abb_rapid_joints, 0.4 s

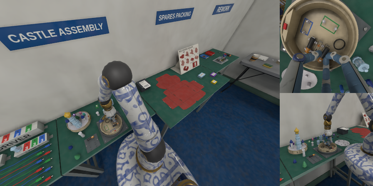R joints -6 29 7 122 -6 30 16, 436 81 38, 0 1 -100, 100 2 0, 6, tips 0 -22 146, 6 2 145, -5 2 146. Torso joints 515. Base. Camera 6 106 740, 56 -39 -73, -57 -82 0
MoveAbsJ [-6.0,28.9,6.7,121.9,-5.5,29.6,15.6], vmax, fine, tool0;
g_MoveTo 5.8;
Set_thumb [0.0,-21.5,145.7];
Set_index [5.5,2.3,145.4];
Set_middle [-4.8,2.0,145.5];
Set_torso [515.5];
Set_base [0.0,0.0,0.0];

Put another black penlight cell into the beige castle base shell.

MoveAbsJ [-6.2,29.6,6.6,121.9,-5.7,28.9,15.8], vmax, fine, tool0;
g_MoveTo 13.4;
Set_thumb [0.0,-3.6,136.8];
Set_index [-16.8,-9.8,128.3];
Set_middle [17.2,-10.0,128.1];
Set_base [0.2,0.0,0.0];
